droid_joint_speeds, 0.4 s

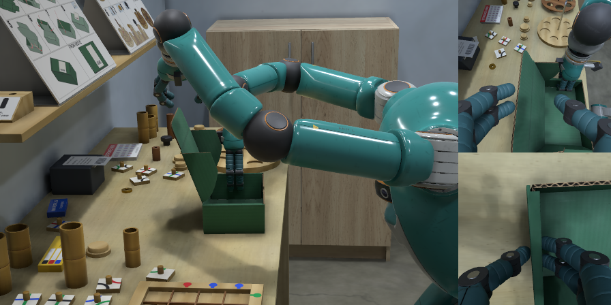R joints 119 65 -72 107 101 -89 -24, 503 -124 44, -1 8 -100, -4 100 8, 9, tips 0 -13 145, 12 13 147, -12 13 147. L joints 126 48 -42 64 -71 93 -122, 601 12 292, 3 -67 -74, -100 -5 1, 45, tips 0 31 145, 12 -31 146, -12 -31 146. Torso joints 313. Base. Camera 367 1558 635, 8 -95 -29, -100 -8 -3

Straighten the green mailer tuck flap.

[-0.01, -0.01, 0.00, 0.00, -0.01, 0.01, 0.01, 1.00, 0.000, 0.026, -0.014, 0.000, -0.019, -0.009, 0.000, -0.020, -0.010, 0.00, 0.00, 0.00, 0.00, 0.00, 0.00, 0.00, 0.65, 0.000, 0.000, 0.000, 0.000, 0.000, 0.000, 0.000, 0.000, 0.000, 0.000, 0.000, 0.000, 0.000]
